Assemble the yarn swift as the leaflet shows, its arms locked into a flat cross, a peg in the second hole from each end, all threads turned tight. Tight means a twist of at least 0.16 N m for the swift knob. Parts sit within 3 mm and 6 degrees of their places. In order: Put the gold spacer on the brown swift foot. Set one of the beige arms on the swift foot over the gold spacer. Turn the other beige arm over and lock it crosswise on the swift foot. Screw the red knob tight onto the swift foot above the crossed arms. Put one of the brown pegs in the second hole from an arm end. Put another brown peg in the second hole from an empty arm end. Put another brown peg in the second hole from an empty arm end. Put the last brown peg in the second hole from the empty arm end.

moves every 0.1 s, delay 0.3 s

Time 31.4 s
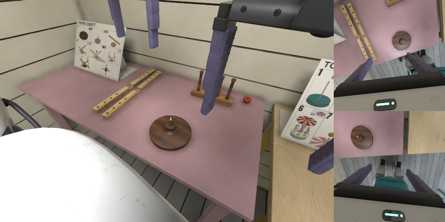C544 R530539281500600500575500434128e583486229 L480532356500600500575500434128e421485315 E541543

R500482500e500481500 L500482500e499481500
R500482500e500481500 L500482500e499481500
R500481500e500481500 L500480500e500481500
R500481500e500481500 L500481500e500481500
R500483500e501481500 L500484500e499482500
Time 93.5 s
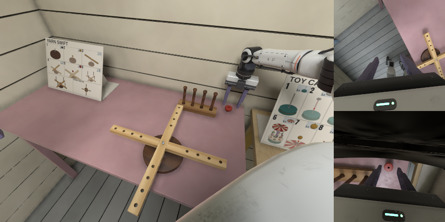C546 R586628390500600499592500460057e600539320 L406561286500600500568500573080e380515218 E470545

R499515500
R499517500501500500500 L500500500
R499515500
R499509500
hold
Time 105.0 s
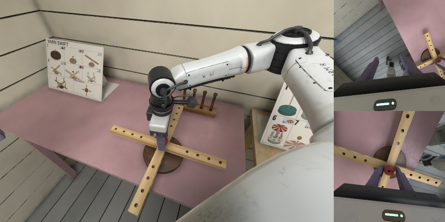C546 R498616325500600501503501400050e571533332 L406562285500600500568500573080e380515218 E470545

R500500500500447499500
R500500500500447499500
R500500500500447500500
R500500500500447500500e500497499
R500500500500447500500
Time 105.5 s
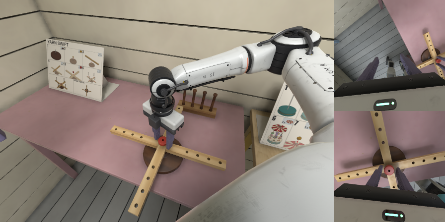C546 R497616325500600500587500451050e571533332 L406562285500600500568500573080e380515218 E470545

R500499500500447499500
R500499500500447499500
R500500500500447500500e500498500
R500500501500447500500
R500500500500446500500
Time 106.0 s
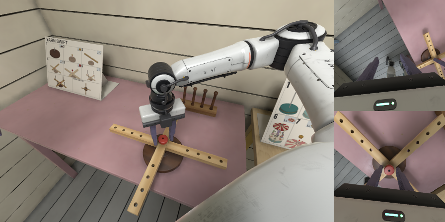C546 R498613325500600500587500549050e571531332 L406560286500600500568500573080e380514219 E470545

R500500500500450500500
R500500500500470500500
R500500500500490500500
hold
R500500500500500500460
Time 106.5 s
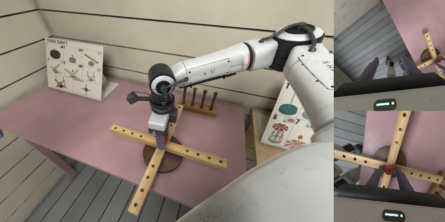C546 R498614325500600500510500600050e571531332 L406560286500600500568500573080e380514219 E470545

R500500500500500500460
R500500500500501500460
hold
R500500500500500500490
R500500500500500500490
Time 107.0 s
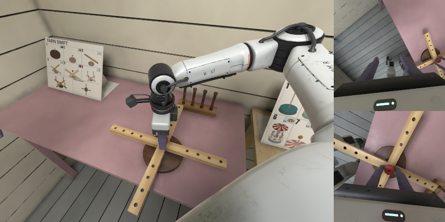C546 R498614325500600500506500600036e571531332 L406560285500600500568500573080e380514219 E470545

R500500500500504500490e498496500
R500500500500523500500
R500500500500543500500
R500500500500551500500
R500500500500553500500
R500500500500553500500e499498500
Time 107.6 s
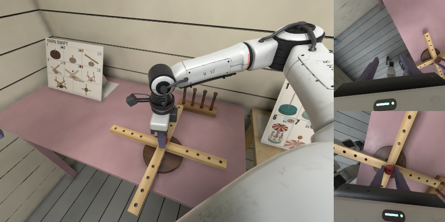C546 R498615325500600500531500595036e571531332 L406561286500600500568500573080e380515219 E470545

R500500500500553500500
R500500500500553500500
R500500501500553500500
R500500501500554500500e499498500
R500500501500554500500
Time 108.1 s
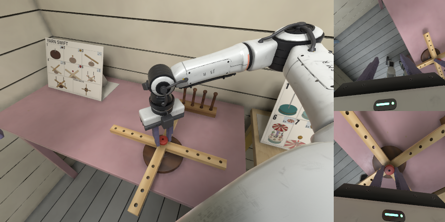C546 R497615325500600500597500524036e571531332 L406561285500600500568500573080e380514219 E470545

R501500501500553500500
R501500500500553500500
R501500500500553500500
R501500500500553500500e501499500
R501500500500554500500
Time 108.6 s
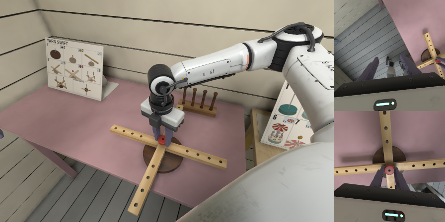C546 R497615325500600500571500429036e571532332 L406561285500600500568500573080e380514219 E470545

R501500500500554500500
R501500500500553500500e502499500
R501500500500553500500
R501500500500553500500
R501500500500553500500e502499500
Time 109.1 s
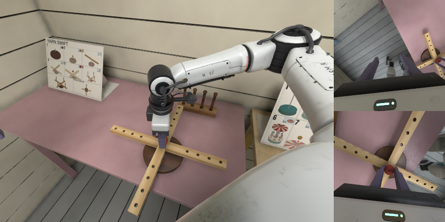C546 R497615325500600500486500401036e571532332 L406561286500600500568500573080e380515218 E470545

R501500500500553500500
R501500499500553500500
R501500499500554500500
R500500499500554500500e501498500
R500500499500553500500
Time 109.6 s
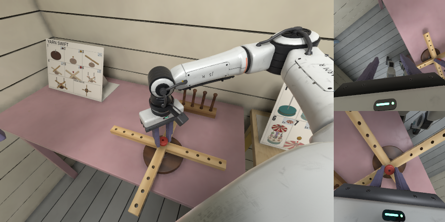C546 R497616325500600500405500470036e571534332 L406562285500600500568500573080e380515218 E470545

R500500499500553500500
R500500499500553500500
R500500500500549500500e501498500
R500500500500530500500
R500500500501510500500
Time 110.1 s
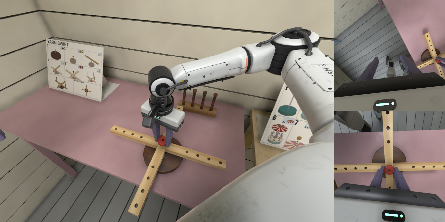C546 R497616325500600500426500567036e571534332 L406562285500600500568500573080e380515218 E470545

R500500500500502500500
hold
hold
R500499500500500500514 L500499500
hold
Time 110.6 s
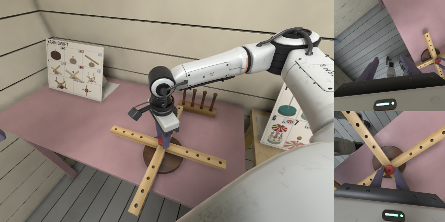C546 R498616325500600500455500589036e571533332 L406562286500600500568500573080e380515218 E470545

hold
hold
R500500500500496500500
R500500500500477500500
R500500500500457500500
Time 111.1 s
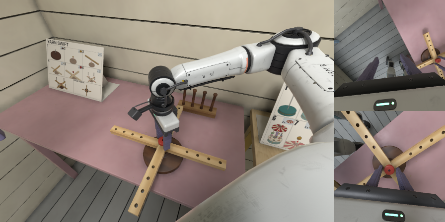C546 R498616325500600500455500589050e571533332 L406562285500600500568500573080e380515218 E470545

R500500500500448500500
R500500500500447500500e499497500
R500500500501447500500
R500500500500447500500
R500500500500447500500
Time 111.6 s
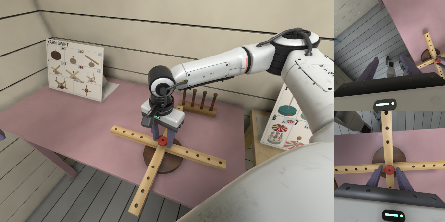C546 R498616325500600500406500534050e571533332 L406562285500600500568500573080e380515218 E470545

R500500500500447500500e500498500
R500500500500447500500
R500500500500447500500
R500500500500446500500
R500500500500446500500e499497500
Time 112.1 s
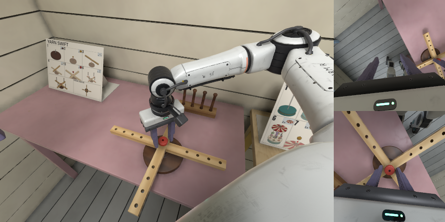C546 R497616325500600500422500437050e571533332 L406562286500600500568500573080e380515218 E470545

R500500500500447500500
R500500500500447500500
R500500500500447500500
R500500500500447500500
R500500500500447500500e499497500
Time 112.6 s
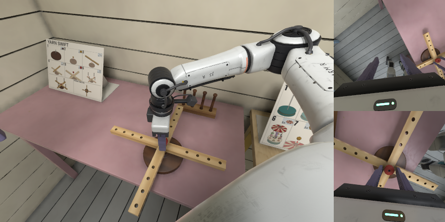C546 R498616325500600500514500401050e571533332 L406562285500600500568500573080e380515218 E470545

R500500500500447500500
R500500500500447499500
R500500500500447499500
R500500500500447500500
R500500500500447500500e500497500
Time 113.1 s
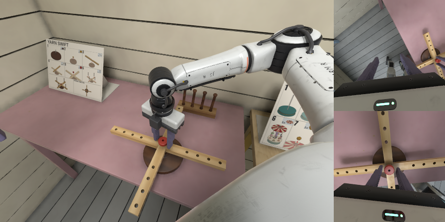C546 R498616325500600500592500461050e571533332 L406562285500600500568500573080e380515218 E470545

R500500500500447500500
R500500501500447500500
R500500500500447499500
R500500500500446499500 L500500500
R500500500500446500500e499497500
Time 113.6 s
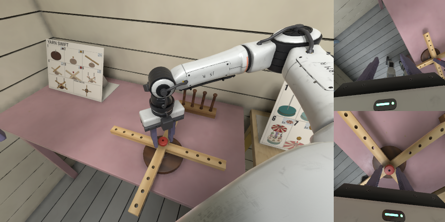C546 R498616325500600500581500558050e571532332 L406562285500600500568500573080e380515218 E470545

R500500500500451500500
R500500500500470500500
R500500500500490500500
hold
R500500500500500500460
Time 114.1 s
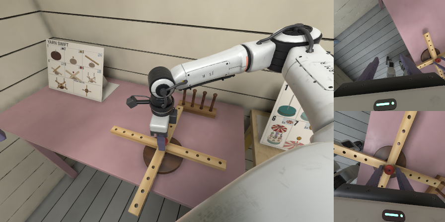C546 R497616325500600500507500600050e570532332 L406562285500600500568500573080e380515218 E470545

R500500500500500500460
R500500500500500500460
hold
R500500500500500500464
hold
R500500500500504500500
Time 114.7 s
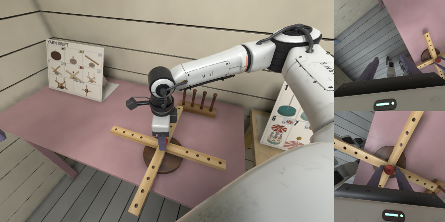C546 R497616325500600500505500600036e570532332 L406562285500600500568500573080e380515218 E470545

R500500500500523500500
R500500500500543500500
R500500500500552500500e501499500
R500500500500553500500
R500500500500553500500
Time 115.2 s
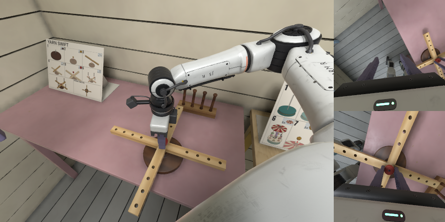C546 R497616325500600500530500596036e570532332 L406562285500600500568500573080e380515218 E470545

R500500500500554500500
R500500500500554500500e500498500
R500500500500553500500
R500500500500553500500
R500500500500553500500
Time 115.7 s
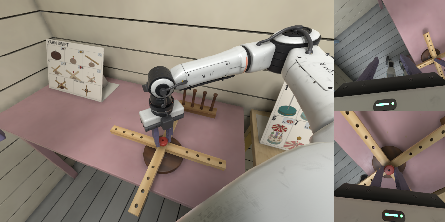C546 R497616325500600500597500524036e570532332 L406562285500600500568500573080e380515218 E470545

R500500500500553500500e500499500
R500500500500554500500
R500500500500554500500
R500500500500553500500
R500500500500553500500e501499500
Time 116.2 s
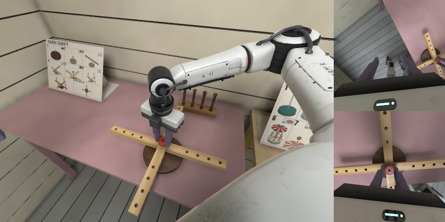C546 R497616325500600500571500429036e570532332 L406562285500600500568500573080e380515218 E470545

R500500500500553500500
R500500500501554500500
R500500500500554500500
R500500500500553500500e500499500
R500500500501553500500
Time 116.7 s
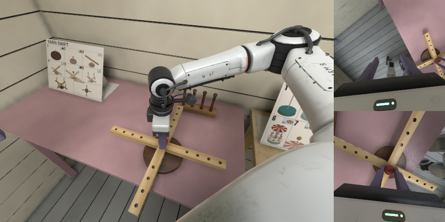C546 R497616325500600500486500401036e571533332 L406562285500600500568500573080e380515218 E470545

R500500500500553500500
R500500500500553500500
R500500500500554500500e501499500
R500500500500554500500
R500500500500553500500
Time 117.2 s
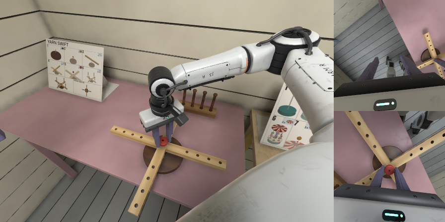C546 R497616325500600500404500470036e571534332 L406562285500600500568500573080e380515218 E470545

R500500500500553500500
R500500500500553500500e499499500
R500500500500550500500
R500500500500531500500
hold
